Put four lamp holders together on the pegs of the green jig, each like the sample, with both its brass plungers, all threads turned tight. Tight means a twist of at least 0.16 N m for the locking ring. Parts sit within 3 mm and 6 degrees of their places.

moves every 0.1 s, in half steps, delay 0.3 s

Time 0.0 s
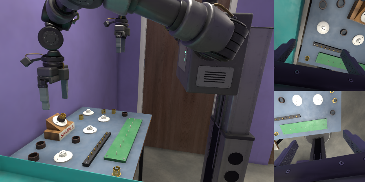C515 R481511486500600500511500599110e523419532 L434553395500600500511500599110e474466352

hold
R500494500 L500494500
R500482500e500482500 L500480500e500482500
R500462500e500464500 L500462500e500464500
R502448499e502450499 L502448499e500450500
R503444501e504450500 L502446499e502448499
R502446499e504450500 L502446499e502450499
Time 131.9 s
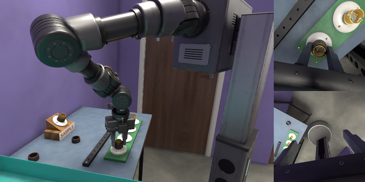C515 R549494557499600500584500554110e611402555 L487602411495599513594500535036e453499360

L498502501
L498504501
L498506501
hold
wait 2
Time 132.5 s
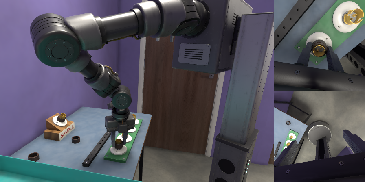C515 R549494557499600500584500554110e611402555 L487602411495599513594500535036e453499360

L498500501500524500500
L500500500500548500500
L500500500500562500500
L500500500501560502513
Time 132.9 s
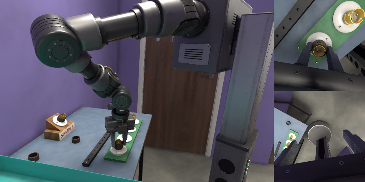C515 R549494557499600500584500554110e611402555 L487602411495599513594500535036e453500360

L500500500500542500500
hold
hold
L500500500500496500500
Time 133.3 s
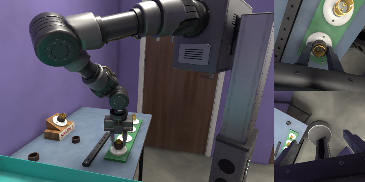C515 R549494557499600500584500554110e611402555 L487602411500599514600500500036e453499358

L500500500498482501500
L499500498496464502500
L500500500494440501500e487508532
L500500500490422498500
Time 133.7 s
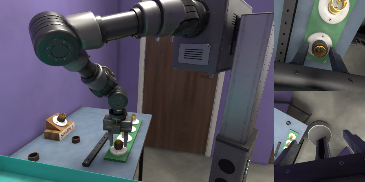C515 R549494557499600500584500554110e611402555 L487602412502599514600499492049e453498358

L500500500489412496500
L502498499489412496500
L502498499491410495500
L502500499493412494500e486498539
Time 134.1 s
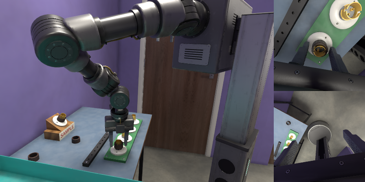C515 R549494557499600500584500554110e611402554 L487602411497600510596500528049e451500363

L499500498495426493500
L500500500496444495500
L500500500497468497500
hold
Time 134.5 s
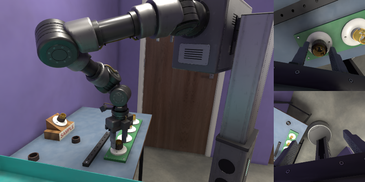C515 R549494557499600500584500554110e611402554 L487602411498600502563500578049e448501371

hold
hold
L500500500500502500460
L500500500500500500460
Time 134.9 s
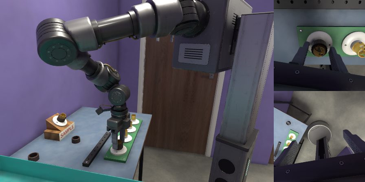C515 R549494557500600500584500554110e611402555 L487602411500600500541500591049e448500374

L500500500500500500460
L500500500500500500490
L500500500500514500490
L500500500500536500490
L500500500500570500500
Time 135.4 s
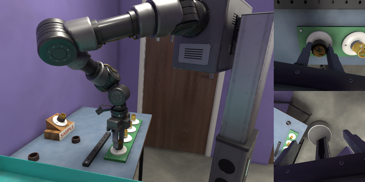C515 R549494557499600500584500554110e611402555 L487602411500600500541500591036e448500374

L500500500500600500500
L500500500500622500500e496496500
L500500500500630500500
L500500500500632500500
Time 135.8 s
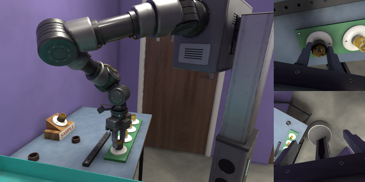C515 R549494557499600500584500554110e611402555 L488602411500600500561500579036e448501374

L500500500500630500500
L499500498500630500500e498496501
L499500498500630500500
L497500499500632500500
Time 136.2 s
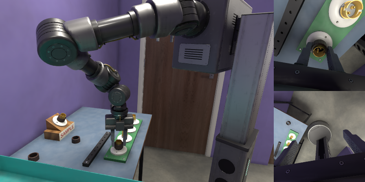C515 R549494557499600500584500554110e611402555 L488602411500600500600500507036e448500374

L497500499498632501500
L499500498500632500500e499496507
L500500500501632502500
L500500500500630500500e505508491
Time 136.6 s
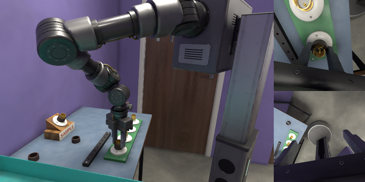C515 R549494557499600500584500554110e611402554 L488602411500600500569500427036e448500373

L498500501500630500500
L497500499500630500500
L500500500501630502500
L498500501501632502500e497500503
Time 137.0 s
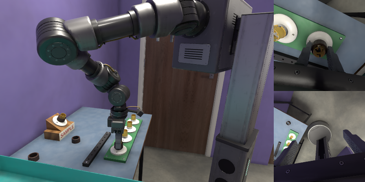C515 R549494557499600500584500554110e611402555 L488602411500600500486500401036e448500373

L498500501500630500500
L498500501500630500500
L498500501500630500500e500500500
L500500500502632499500
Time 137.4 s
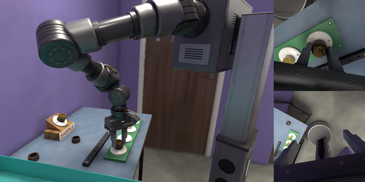C515 R549494557499600500584500554110e611402555 L488603411500600500415500448036e448502372

L500500500502630499500e498492501
L500500500500630500500
L498500501500630500500
L498500501500618500500
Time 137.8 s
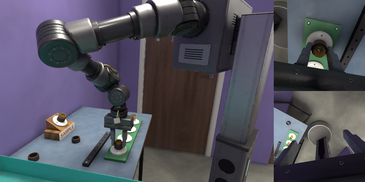C515 R549494557499600500584500554110e611402554 L488603411500600500405500533036e448501372

L500500500500594500500
L500500500501562502513
L500500500500530500500
hold
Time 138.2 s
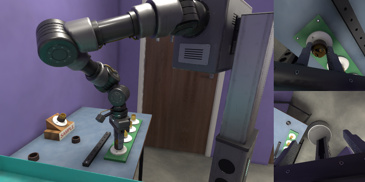C515 R549494557499600500584500554110e611402555 L487603411500600500463500593036e448501373

hold
L500498500500486500500
L502498499500464500500
L502500499500432500500e498498501
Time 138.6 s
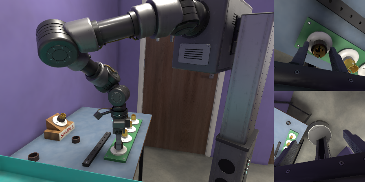C515 R549494557499600500584500554110e611402555 L487603411500600500490500600049e448501373

L502500499500400500500
L500500500501380502500
L500500500500374500500e500498500
L500500500500370500500
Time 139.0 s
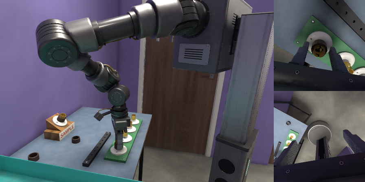C515 R549494557499600500584500554110e611402555 L488603411500600500468500595049e448501373

L500500500500370500500
L502500499500368500500
L500500500500370500500
L500500500500372500500e501500506
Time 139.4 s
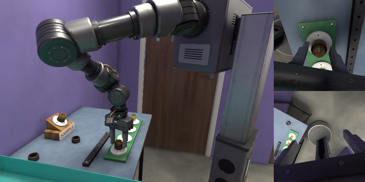C515 R549494557499600500584500554110e611402555 L487603411500600500408500540049e448501373

L500500500500372500500
L501498502500372500500
L500498500498370501500
L500500500498370501500e498502505
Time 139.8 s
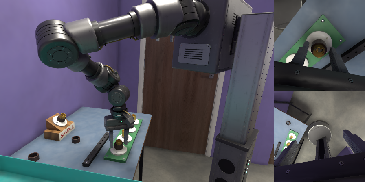C515 R549494557499600500584500554110e611402555 L487603411500600500411500454049e448501372

L500500500500372500500
L500500500500370500500
L500500500500372500500e499498503
L500500500500372500500
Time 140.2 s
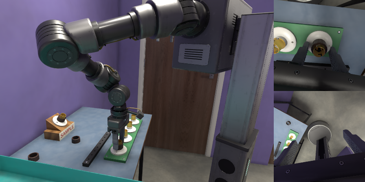C515 R549494557499600500584500554110e611402554 L488603411500600500478500402049e448502372

L500500500500372500500
L500500500500370500500
L500500500500370500500
L500500500500372500500e497496503
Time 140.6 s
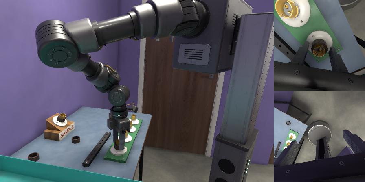C515 R549494557499600500584500554110e611402554 L487603411500600500560500420049e448501372

L502500499500372500500
L500500500500370500500
L500500500500370500500
L500500500500382500500
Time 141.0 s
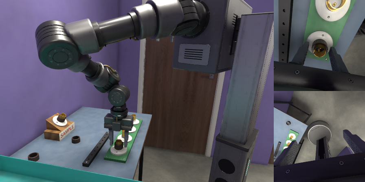C515 R549494557499600500584500554110e611402554 L488603411500600500600500496049e449502371

L500500500500406500500
L500500500500438500500
hold
L500498500500492500500
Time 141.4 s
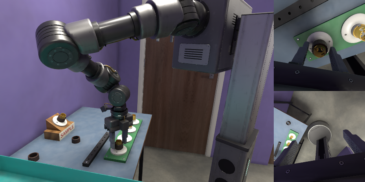C515 R549494557499600500584500554110e611402555 L487603411500600500569500572049e449502371

hold
hold
L500500500500500500460
L500500500500500500460e495494504
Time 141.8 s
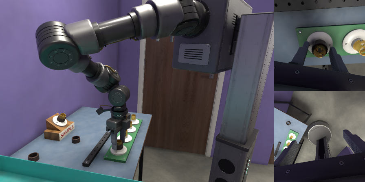C515 R549494557499600500584500554110e611402555 L487603411500600500547500588049e449503371

L500500500500500500460
L501500502500500500460
L502500499500500500490
L502500499500500500490
L500500500500504500490
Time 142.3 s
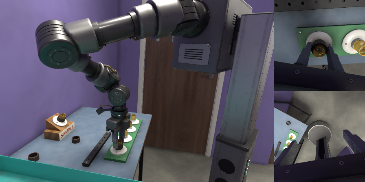C515 R549494557499600500584500554110e611402555 L487603411500600500546500589036e449502371

L500500500499526498500
L500500500499552498500
L500500500500586500500
L500502500500612500500
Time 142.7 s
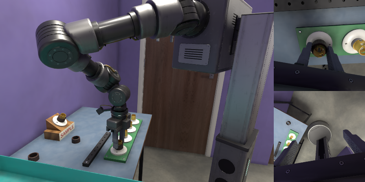C515 R549494557499600500584500554110e611402555 L488603411500600500547500588036e449502372

L499502498500626500500e499498503
L499500498500630500500
L499500498500630500500
L499502498498622501500
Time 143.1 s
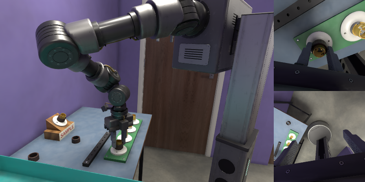C515 R549494557499600500584500554110e611402555 L488603411500600500584500554036e449502371

L499502498498596501500
L499500498498568501500e498500510
L497500499500550500500
L497500499500544500500
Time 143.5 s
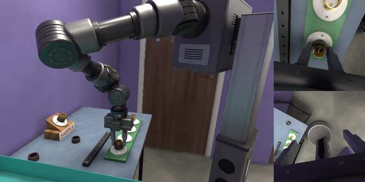C515 R549494557499600500584500554110e611402555 L488603411500600500596500471036e449502371

L497500499500542500500
L499500498499546503500
L499500498501574502500e499496507
L499500498500606500500
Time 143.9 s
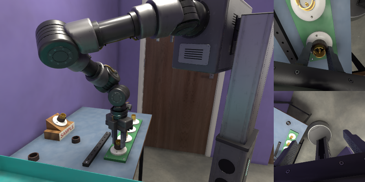C515 R549494557499600500584500554110e611402555 L488603411501600500576500435036e449502371

L497500499500624500500
L497500499498628501500
L497500499501630502500
L498500501501632502500e498498505
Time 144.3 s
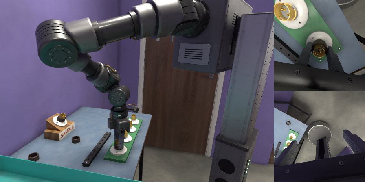C515 R549494557499600500584500554110e611402555 L488603411500600500537500407036e448501372

L498500501501630502500
L498500501500628500500
L498500501500630500500
L498500501500630500500e499500503
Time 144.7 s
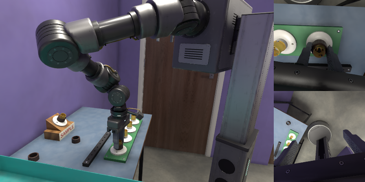C515 R549494557499600500584500554110e611402555 L488603411500600500452500412036e449501371

L498500501501630502500
L500500500500628500500e497498503
L500500500502630499500
L500500500500630500500e499498503
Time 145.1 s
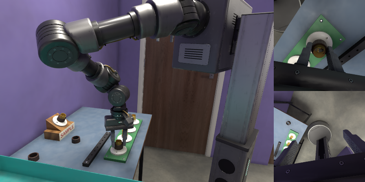C515 R549494557499600500584500554110e611402555 L488603411500600500402500481036e448502372

L498500501500630500500
L500500500500626500500e498496505
L500500500500604500500
L500500500500578500513
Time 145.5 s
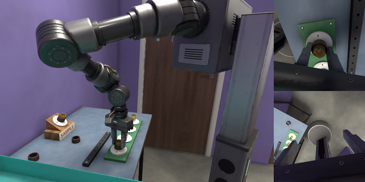C515 R549494557499600500584500554110e611402555 L488603411500600500422500563036e448501372

L500500500500544500500
L500500500500518500500
hold
L500500500500496500500
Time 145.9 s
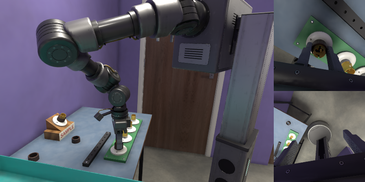C515 R549494557499600500584500554110e611402555 L487603411500600500484500599036e448501373

L500500500500476500500
L500500500500450500500
L502500499500418500500
L502500499500394500500e497498503
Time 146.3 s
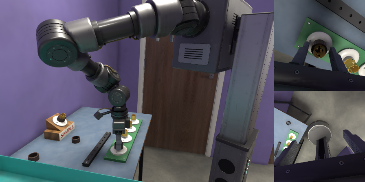C515 R549494557499600500584500554110e611402555 L487603411500600500491500600049e448501373

L500500500500380500500
L498498501500378500500
L500498500500376500500
L502500499500376500500
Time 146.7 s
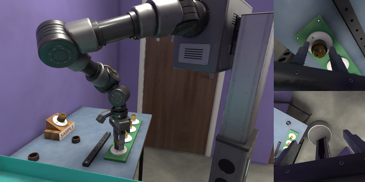C515 R549494557499600500584500554110e611402555 L488603411500600500445500583049e448501373

L502500499500376500500e499498503
L500500500500378500500
L499500503500376500500
L500500500500378500500
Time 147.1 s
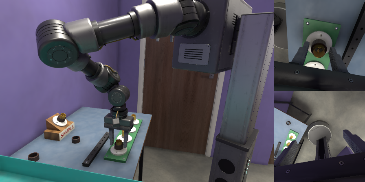C515 R549494557499600500584500554110e611402555 L487603411500600500401500515049e448502372

L500500500500378500500
L502500499500378500500e500500504
L500500500498376501500
L500500500498376501500
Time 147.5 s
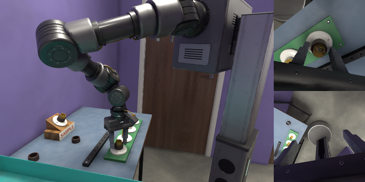C515 R549494557499600500584500554110e611402555 L487603411500600500423500437049e449502372

L500500500500378500500
L500500500500376500500
L500498500500376500500e500498500
L500500500500378500500
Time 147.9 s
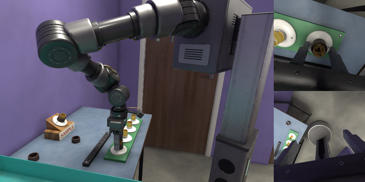C515 R549494557499600500584500554110e611402554 L487603411500600500495500400049e448502372

L500500500500376500500
L501500502500376500500e499500503
L502500499500376500500
L500500500500380500500
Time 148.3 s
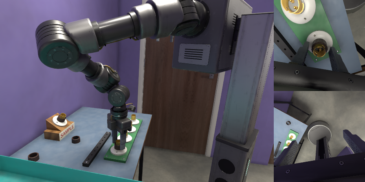C515 R549494557499600500584500554110e611402555 L487603411500600500570500429049e449502371

L500500500500400500500
L500500500500426500500
L500500500500458500500
hold
